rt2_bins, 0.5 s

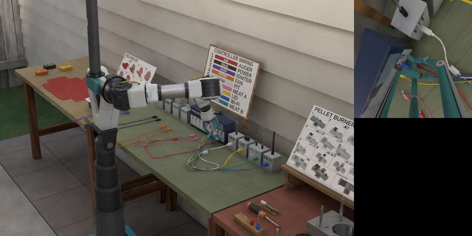R 621 -92 52, 40 2 -91, -91 -6 -40, 37, tips 0 53 154, 6 9 200, -6 9 200. Base. Camera -908 -2318 1330, 46 80 -40, 87 -50 0

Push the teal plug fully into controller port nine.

0 124 127 126 128 128 128 183 128 128 128 124 114 122 133 114 122 128 128 128
